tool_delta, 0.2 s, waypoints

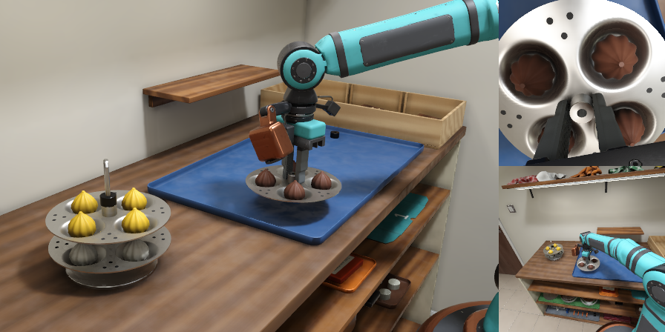R 104 415 1051, 0 100 0, 68 0 -73, 24. Camera 492, 1 35 94, 100 -3 0

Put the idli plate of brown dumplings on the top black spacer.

R500501497500500500494
